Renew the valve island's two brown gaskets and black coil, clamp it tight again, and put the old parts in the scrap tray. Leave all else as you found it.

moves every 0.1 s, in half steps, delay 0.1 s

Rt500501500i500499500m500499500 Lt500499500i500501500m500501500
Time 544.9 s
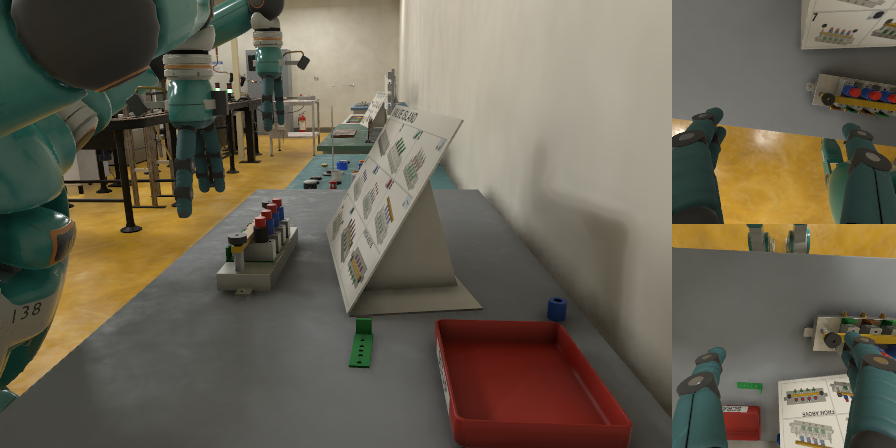C516 R453539420500600499500501600126t500425646i512574647m488574647e456491347 L464522529499600500501500400126t500575645i512426647m488426647e398490550

R500498500t500509500i500491500m500491500 L500498500t500491500i500509500m500509500
R500496500t500512500i500488500m500488500 L500496500t500488500i500512500m500512500
R500494500t500511500i500489500m500489500 L500496500t500489500i500511500m500511500
Rt500508499i500490499m500490499 Lt500492500i500511500m500511500
Rt500507500i500489500m500489500 L500498500t500493500i500511500m500511500
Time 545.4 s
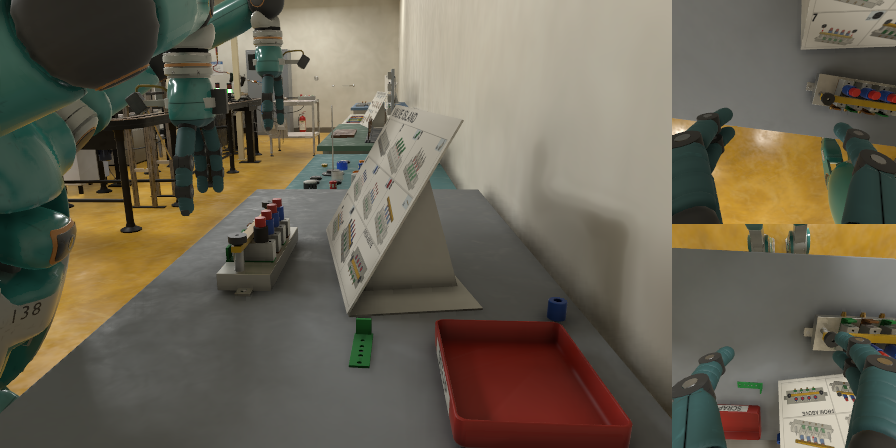C516 R453538420500600499500501600112t500435646i512564647m488564647e456491347 L464522529499600500501500400112t500565646i512436647m488436647e398490550

Rt500506500i500489500m500489500 Lt500494500i500511500m500511500
Rt500506500i500488500m500488500 Lt500494500i500511500m500511500
Rt500507500i500489500m500489500 Lt500494500i500511500m500511500
Rt500508500i500489500m500489500 Lt500493500i500511500m500511500 B503503505
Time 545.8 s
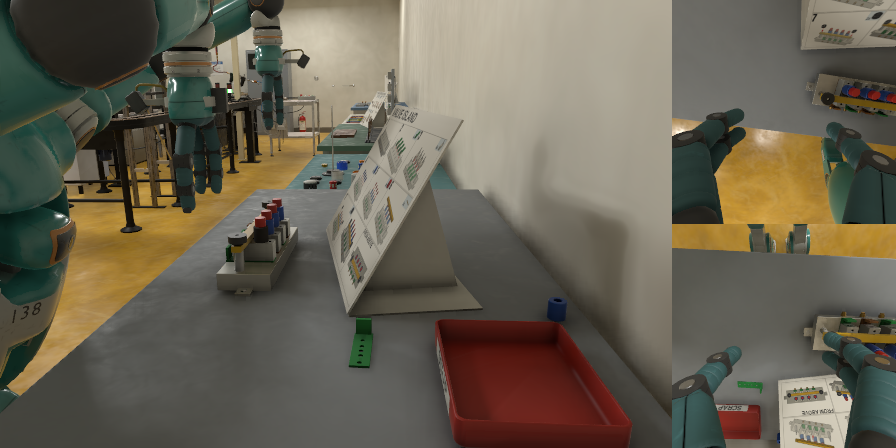C516 R453538420500600499500501600088t500444646i512549647m488549647e456491347 L464522529499600500501500400089t500556646i512450647m488450647e398490550

Rt500508500i500488500m500488500 Lt500492500i500511500m500511500 B509511516
Rt500509500i500488500m500488500 Lt500491500i500512500m500512500 B515519529
Rt500509500i500488500m500488500 Lt500491500i500512500m500512500 B520526539
Rt500509500i500488500m500488500 Lt500491500i500512500m500512500 B523530544
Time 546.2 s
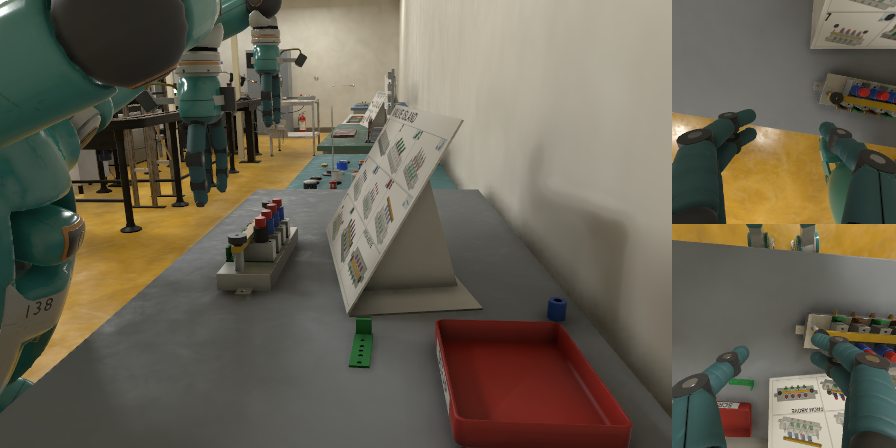C516 R455538428500600500496500600066t500453646i512536647m488536647e462491356 L462521537500600500505500400067t500547646i512463647m488463647e396490556

Rt500510500i500488500m500488500 Lt500491500i500513500m500513500 B523530544
Rt500512500i500494500m500494500 Lt500489500i500506500m500506500 B521528541
R498500499t500512500i500494500m500494500 Lt500488500i500506500m500506500 B517522533
Rt500513500 Lt500487500 B511514522
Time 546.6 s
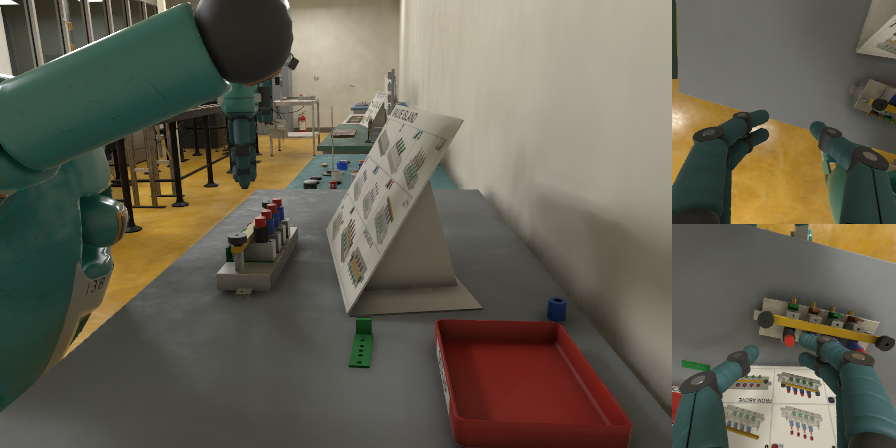C516 R463538455500600499482501598041t500465646i512523647m488523647e479491383 L455522563499600499519499402043t500536646i512477647m488477647e387490573

Rt500504499i500495499m500495499 Lt500497499i500502499m500502499 B505506509
Rt500515495i500487496m500487496 Lt500490496i500509497m500509497
Rt500505499i500497499m500497499 Lt500495500i500501500m500501500
Rt500514496i500492497m500492497 Lt500490498i500506499m500506499
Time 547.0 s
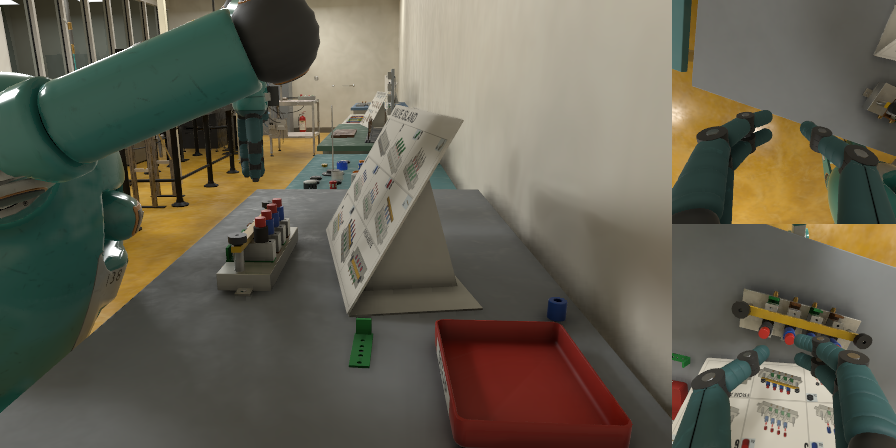C516 R464538463500600499479501598027t500475645i512519646m488519646e483491392 L452522571499600499523499403030t500527646i512479647m488479647e384490578

Rt500497502i500507502m500507502 Lt500482493i500513495m500513495
Lt500501501i500497501m500497501
Li500494502m500494502
hold
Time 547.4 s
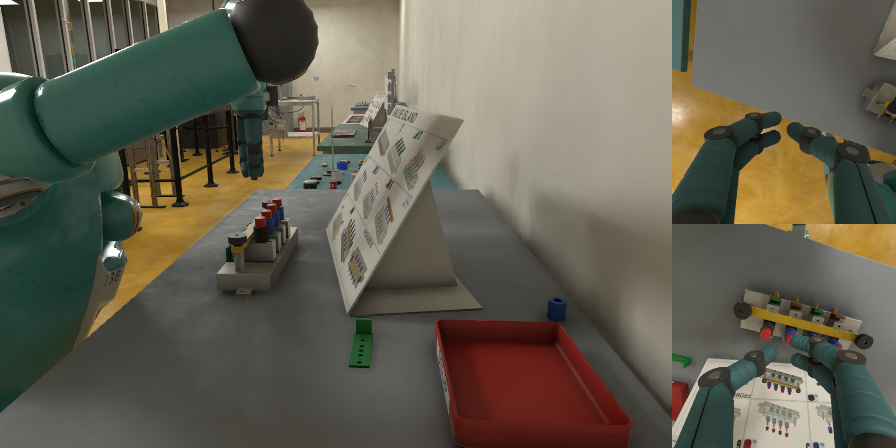C516 R464538462500600499479501598018t500482644i512517646m488517646e483491392 L452522570499600499522500403005t500511641i512490643m488490643e384490577

hold
Lt500501500
R500500497500496500500 L500500497500504500500t500499500i500501500m500501500
R495498483500482500500 L502504481500522500500i500501500m500501500
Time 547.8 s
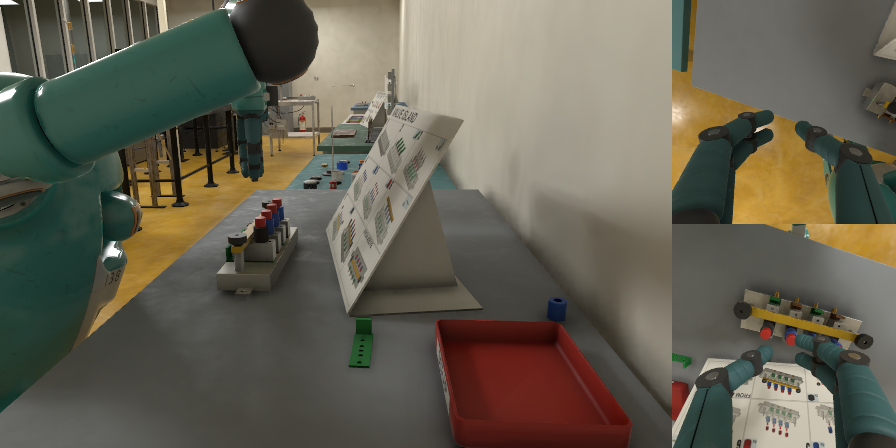C516 R464538462500600499479501598023t500479645i512520647m488520647e483491392 L452522570499600499522500403024t500521646i512481647m488481647e384490577

R490496464500462500500 L505510461500546500500
R483496444500440500500 L509514441500572500500t500499500e514504501
R479496427500424500500 L510516426500592500500e518500499
R476494420500414500500 L510520419500600500500e522490495
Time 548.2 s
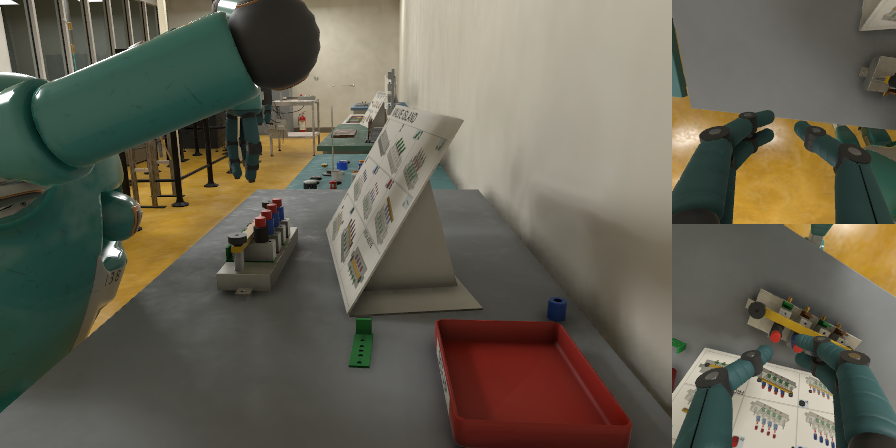C516 R462537455500600499453501588023t500479645i512520647m488520647e484493386 L453523563500600500490500401022t500520645i512482647m488482647e385490577

R475494419500412500500e494510434 L512518417498602499500
R477494423500414500500e486498428 L512518417499604502500
R477494429500422500500e482498435 L512518417500604500500
R483496444498438499500e488506450 L510520416498602499500
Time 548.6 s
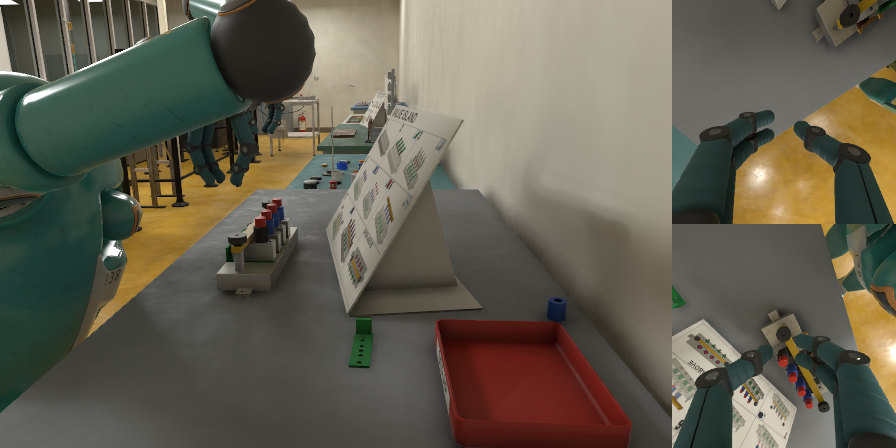C516 R457536438500600500409500542023t500479645i512520647m488520647e482495370 L456527545499600500423500436021t500520645i512482647m488482647e391487576

R490496461498456499500e492506468 L510518416498602499500
R495498481499478502500 L510518419500602500500
L512520420499604502500
R500500500 L512520417499604502500e555484475
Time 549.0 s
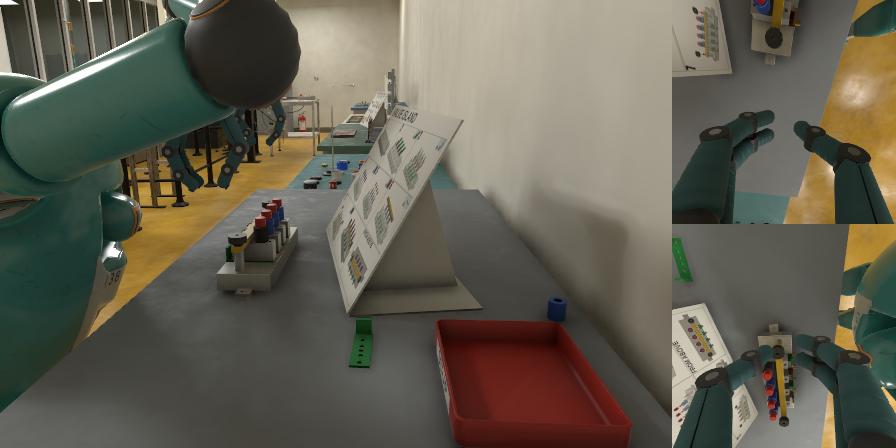C516 R454535429500600500400500509023t500479645i512520647m488520647e480496362 L458531527500600500400500508021t500519645i512482647m488482647e400484572

L512520417498604499500e555484472
L509518418498602499500e558488469
L510518419500602500500e561492464
L512518417500604500500e564496461
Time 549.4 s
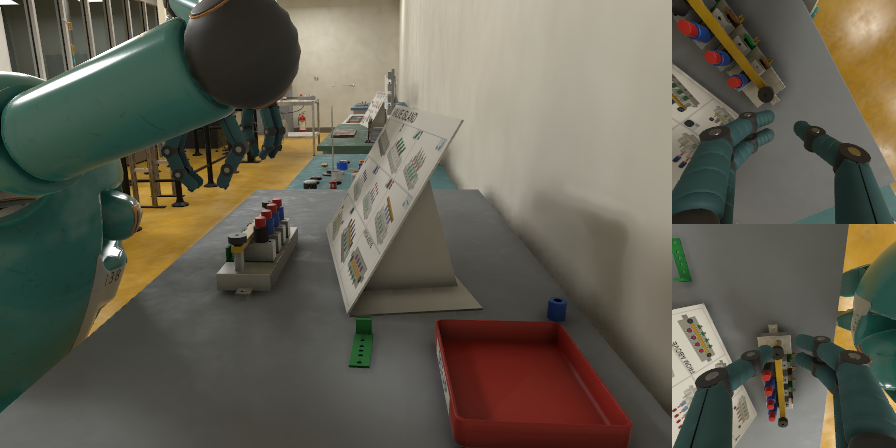C516 R454535429500600500400500509023t500479645i512520647m488520647e480496362 L460536509500600500435500576021t500519645i512482647m488482647e413480566

L512518417498604499500e565500457
L510518419498602499500e566504452
L510520419500602500500e567510451
L512520417500604500500e565512447
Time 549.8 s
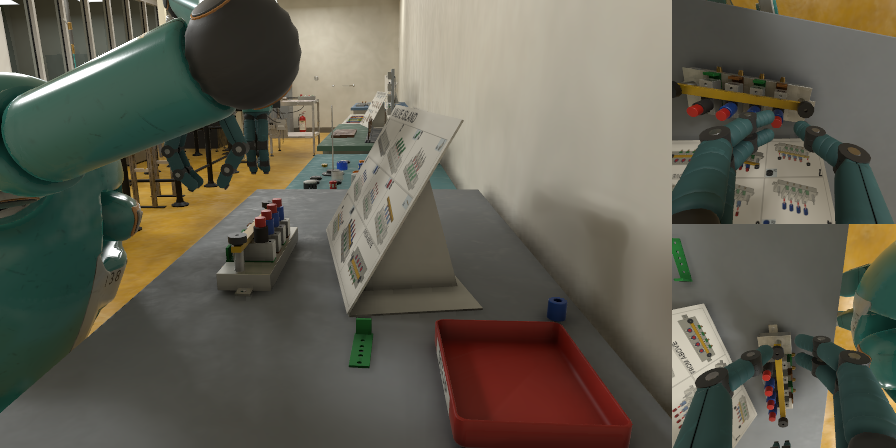C516 R454535429500600500400500509023t500479645i512520647m488520647e480496362 L463540491500600500507500600021t500519645i512482647m488482647e427480556

L510518416498604499500e563516443
L509518418498604499500e560520440
L510518419500602500500e556520435
L512520420500600500500e552524434
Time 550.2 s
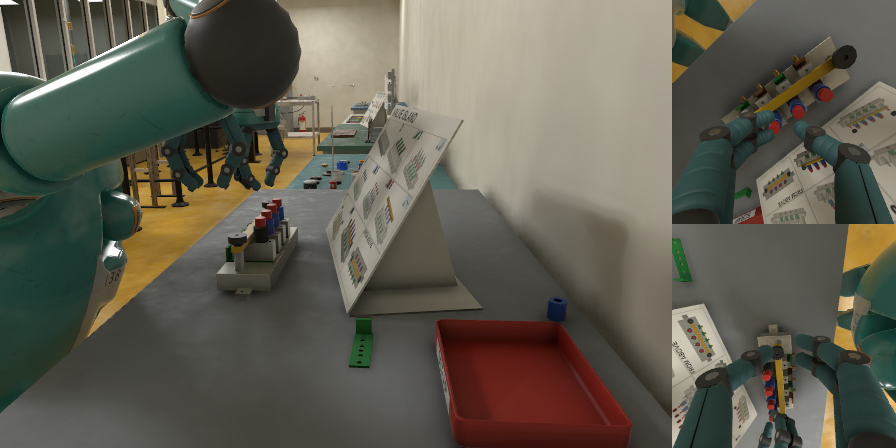C516 R454535429500600500400500509023t500479645i512520647m488520647e480496362 L465544473500600500576500566021t500519645i512482647m488482647e441483543

L509516423498594499500e545524436
L506514441498574499500e534524450
L504510460498554499500e520512465
L502506481500528500500e509506482
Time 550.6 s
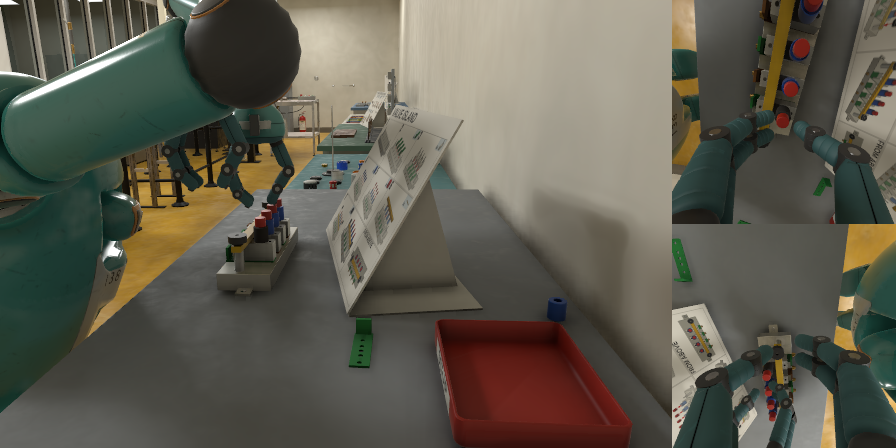C516 R454535429500600500400500509023t500479645i512520647m488520647e480496362 L467547457500600500600500504021t500519645i512482647m488482647e451488530

L502500494
hold
L500500500498500499500
hold
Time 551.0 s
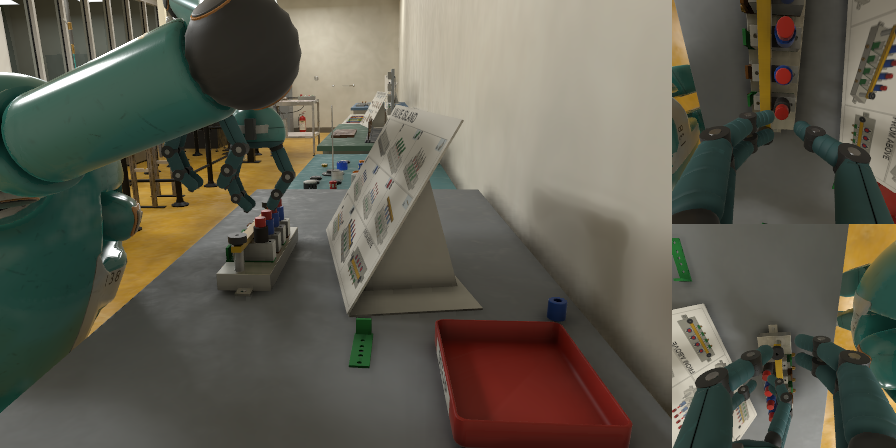C516 R454535429500600500400500509023t500479645i512520647m488520647e480496362 L468548455500600500600500491021t500519645i512482647m488482647e453489527

L499502502
L499512507
L500526513
L501534508
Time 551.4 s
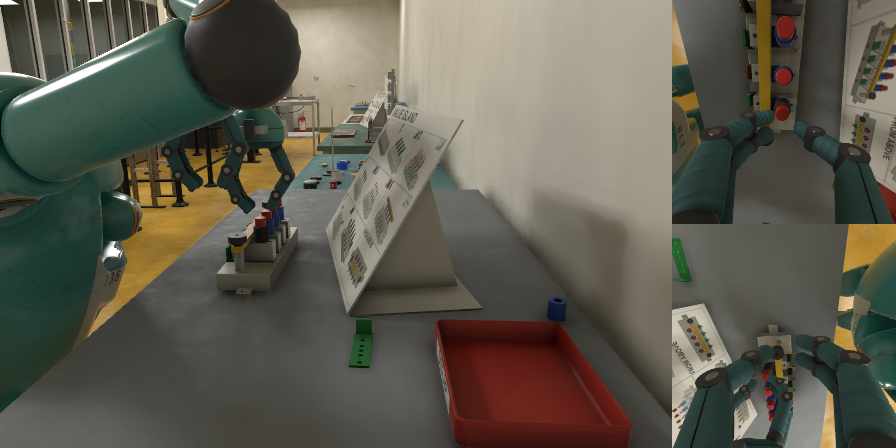C516 R454535429500600500400500509023t500479645i512520647m488520647e480496362 L467549455500600500600500491021t500519645i512482647m488482647e452490528

L500534503
L500522500
L500508500
hold
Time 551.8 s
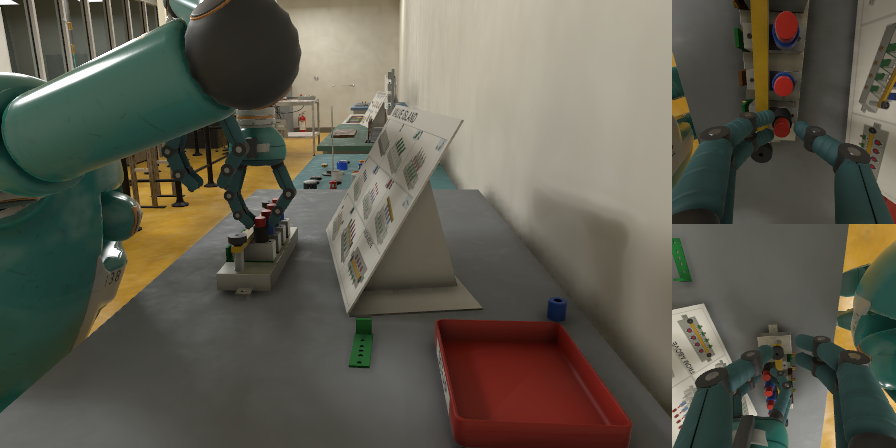C516 R454535429500600500400500509023t500479645i512520647m488520647e480496362 L468555456500600500600500491021t500519645i512482647m488482647e453494529

hold
Lt500496500i500504500m500504500
Lt500495500i500505500m500505500
Lt500495500i500505500m500505500
Lt500495500i500505500m500505500
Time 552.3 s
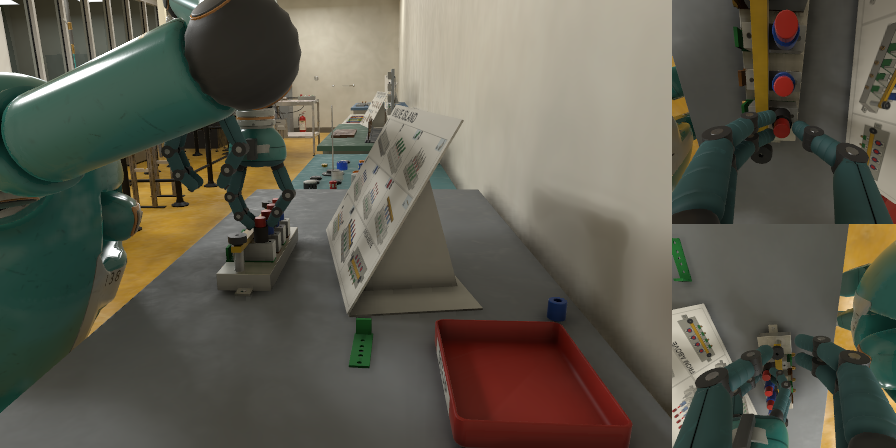C516 R454535429500600500400500509023t500479645i512520647m488520647e480496362 L468556456500600500600500491016t500517645i512484647m488484647e453494529

Lt500496499i500503499m500503499
Lt500492496i500506497m500507497
Lt500489494i500508496m500509496
Lt500489495m500509496
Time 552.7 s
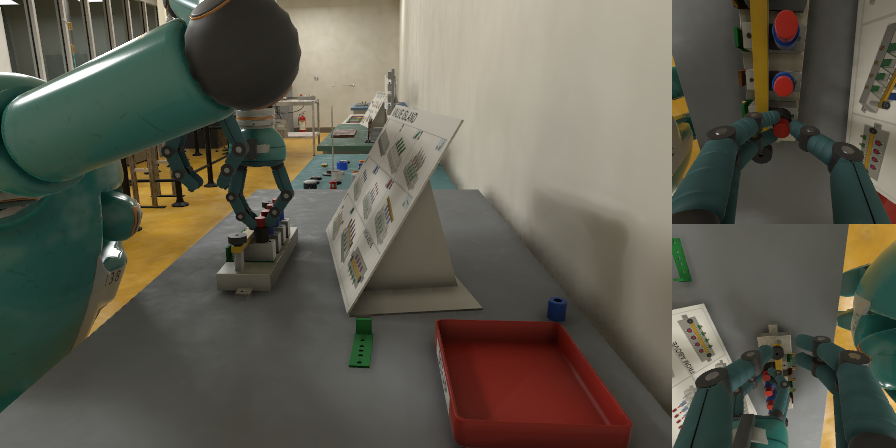C516 R454535429500600500400500509023t500479645i512520647m488520647e480496362 L468556456500600500600500491009t500513645i512488646m488487646e453494529

Lt500488495i500509497m500510496
L500498500
L500496500
L500494500t500488495m500511496
L500492500t500487495
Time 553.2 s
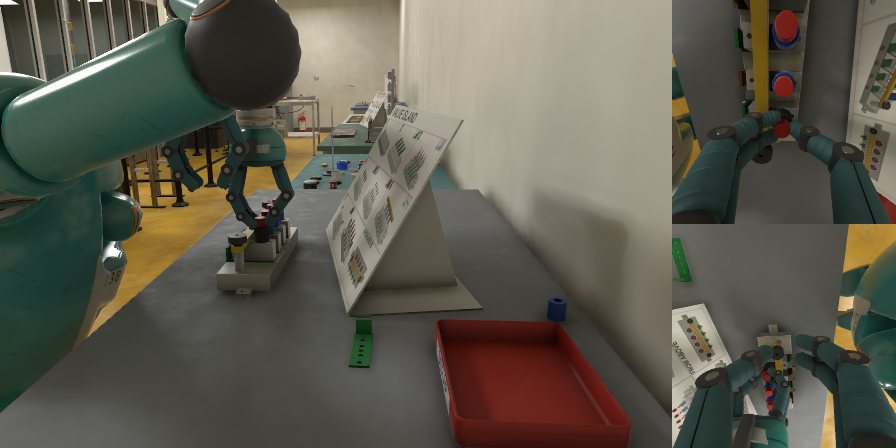C516 R454535429500600500400500509023t500479645i512520647m488520647e480496362 L468556456500600500600500491008t500513645i512488646m488487646e453494529

L500490500t500486494i500510496m500513495
L500488500t500485493i500511495m500514494
L500488500t500484493i500512495m500515494
L500494500
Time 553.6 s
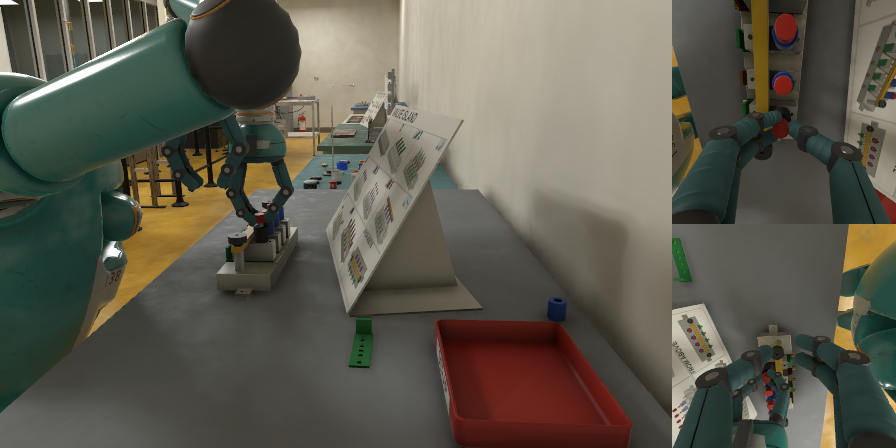C516 R454535429500600500400500509023t500479645i512520647m488520647e480496362 L468554456500600499600500491006t500512645i512490645m488487647e453493529

Lt500485493m500514494
hold
hold
L500494500t500490496i500506498m500510496
L499488502
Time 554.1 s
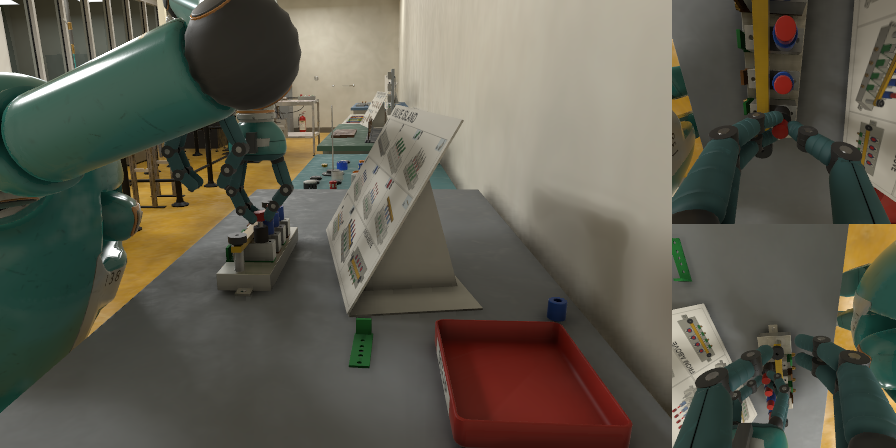C516 R454535429500600500400500509023t500479645i512520647m488520647e480496362 L468553456500600500600500491005t500511644i512491645m488487647e453493529

L499476504
R502502504 L500468513
R510510520 L499472543e477484535
R519520540 L499484576e465492564
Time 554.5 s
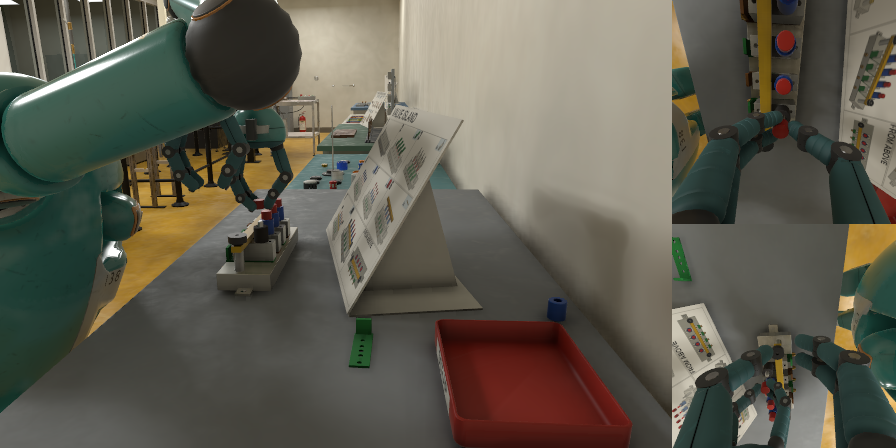C516 R454535430500600500400500509023t500479645i512520647m488520647e480496362 L468548459500600500600500491006t500512645i512490646m488487647e452491531

R529532564500498500500 L501494605500498500500e451502588
R538540581 L500498620
R541544583 L499502624
R539542579 L500504617
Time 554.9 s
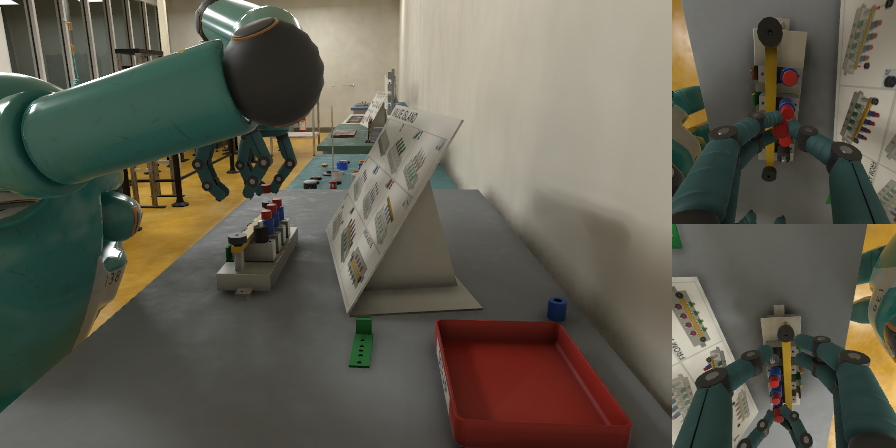C516 R461543444500600500400500508024t500479645i512520647m488520647e485500374 L467546482500600499600500492006t500512645i512490646m488487647e442491548

R530532565 L499504591e443508557
R521524545 L498502564
R511512521 L500500533
hold
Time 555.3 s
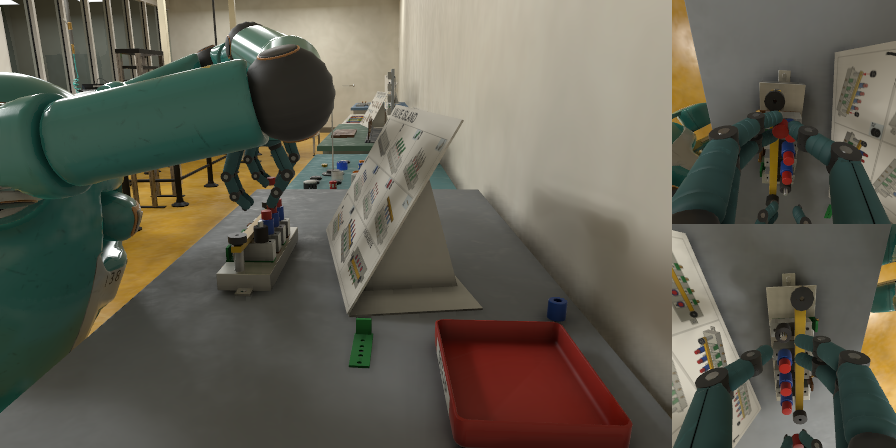C516 R467549456500600500400500508024t500479645i512520647m488520647e487505386 L467547500500600499600500492006t500512645i512490646m488487647e429493563

L501500498503500500500
R501500498500500500500
R500500500
R500504500
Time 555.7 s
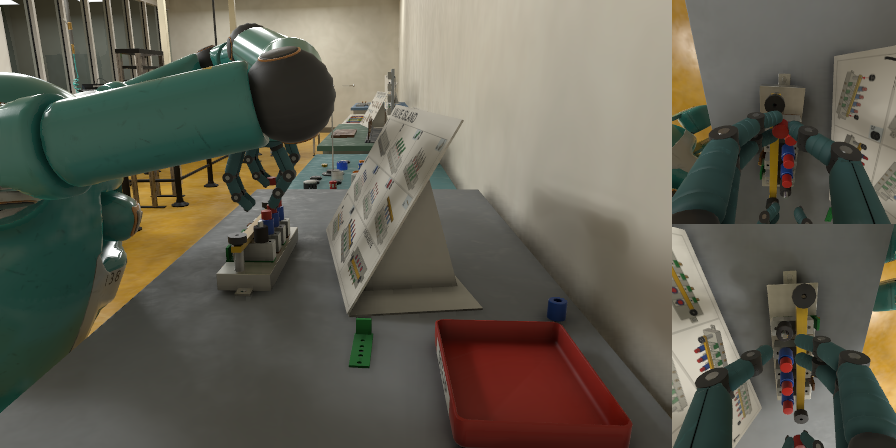C516 R467549456500600500400500508024t500479645i512520647m488520647e487506386 L467547500500600500600500492006t500512645i512490646m488487647e428494563

R501522493
R501542486 L500500500
R501546488
R501538496
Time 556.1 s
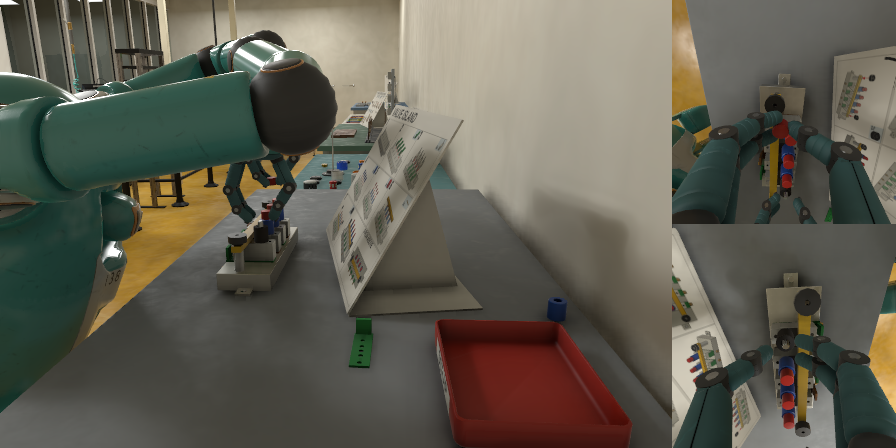C516 R468555455500600500400500508024t500479645i512520647m488520647e488508384 L467547500500600500600500492006t500512645i512490646m488487647e428494563

R500522500
hold
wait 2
R500500500t500504500i500495500m500495500
hold
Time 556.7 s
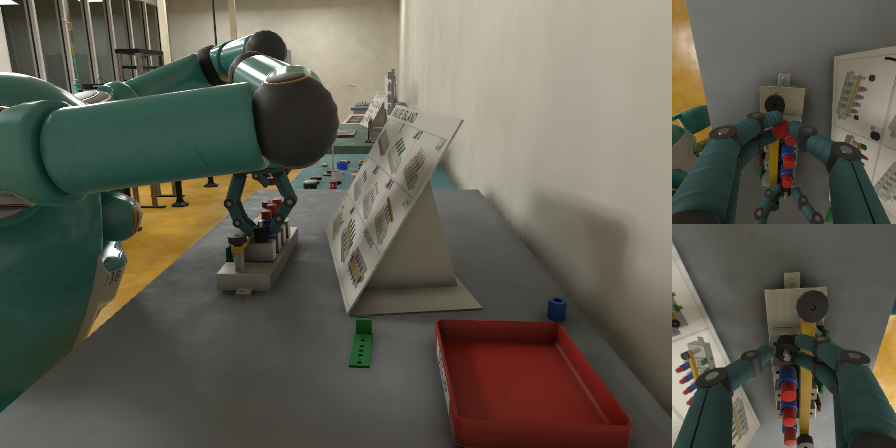C516 R468559454500600500400500508024t500479645i512520647m488520647e488512384 L467547500500600500600500492006t500512645i512490646m488487647e428494563

Rt500504500i500495500m500495500
Rt500504500i500495500m500499500
Rt500502499i500498499m500498499
Rt500506498i500495498m500494498
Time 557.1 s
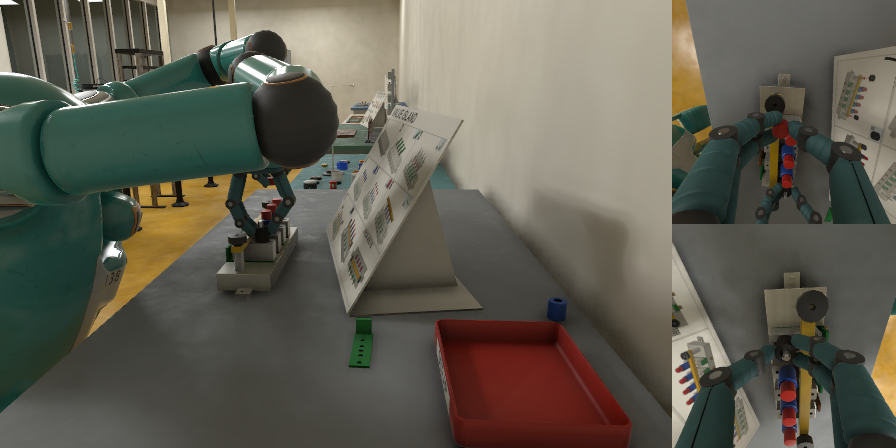C516 R467559454500600500400500508017t500482645i512516647m488517647e488512384 L467547500500600500600500492006t500512645i512490646m488487647e428494563

Rt500508496i500493497m500492497
Rt500506498i500495498m500494498
R500490500t500507498i500494498m500494498
R500472500
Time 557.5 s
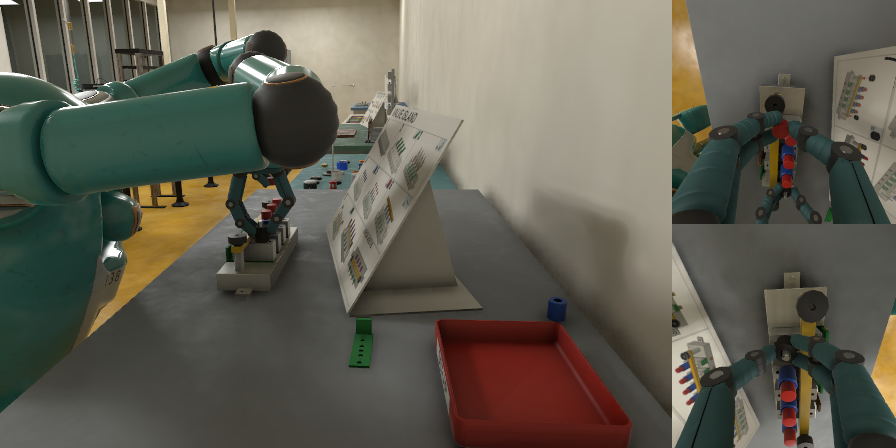C516 R467559454500600500400500508015t500484645i512515647m488516647e488512384 L467547500500600500600500492006t500512645i512490646m488487647e428494563

R500456500
R498450499e496468499
R503454492e495468491
R512464481
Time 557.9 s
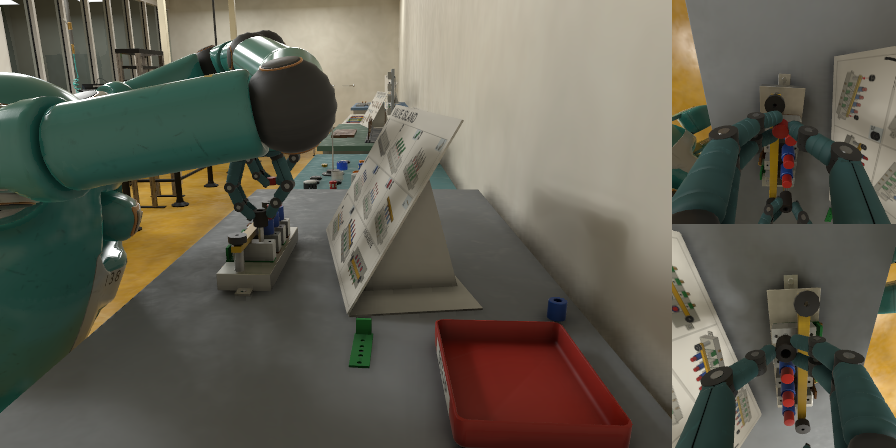C516 R467551454500600500400500508015t500484645i512515646m488516646e487507384 L467547500500600500600500492006t500512645i512490646m488487647e428494563

R529480459
R549496429
R565508408
R571516400
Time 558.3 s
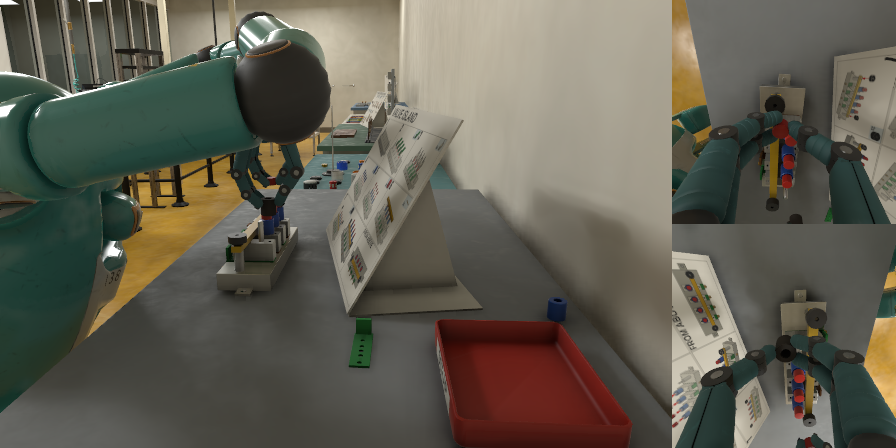C516 R474547445500600500400500508015t500484645i512515646m488516646e486505374 L467547500500600500600500492006t500512645i512490646m488487647e428494563

R574520400e468516398
R580520405e464508410
R586522410
R591522417
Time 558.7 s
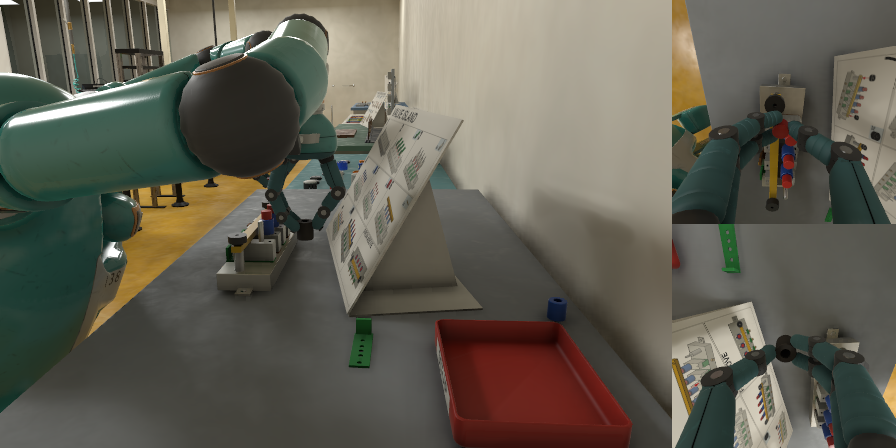C516 R490551424499600500400499508015t500484645i512515646m488516646e479509352 L467547500500600500600500492006t500512645i512490646m488487647e428494563

R597522421t500508497i500493498m500493498
R602522425t500510496i500492497m500492497
R603522428
R604522432m500492497e502506501
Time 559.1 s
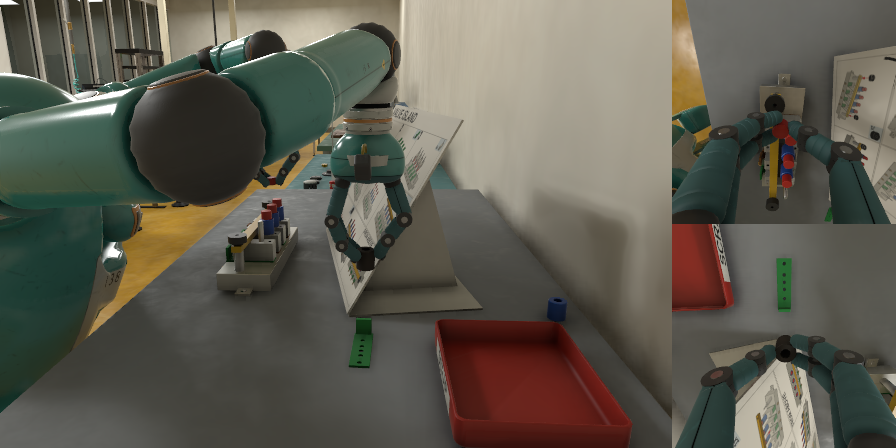C516 R510555406499600500400499508014t500484645i512515646m488515646e474512343 L467547500500600500600500492006t500512645i512490646m488487647e428494563

R605522438
R603520444500500497500
R587520454
R567514466
